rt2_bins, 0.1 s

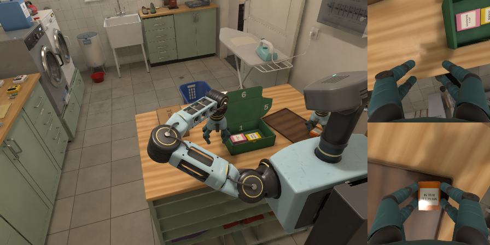R 442 -374 922, 10 -22 -97, -90 -43 0, 39, tips 18 -26 131, 19 29 131, -19 30 131, -19 -29 131. L 419 201 1052, 10 -3 -99, -26 -97 0, 50, tips 19 33 131, 19 -34 131, -19 -34 131, -19 32 131. Base. Camera -305 473 1756, 78 -14 -62, -24 -97 -8

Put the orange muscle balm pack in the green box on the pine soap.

0 128 128 128 128 128 128 202 128 131 127 128 122 126 128 120 126 128 133 126 128 128 128 128 128 128 139 128 128 128 128 128 128 128 128 128 128 128 128 128 128 128
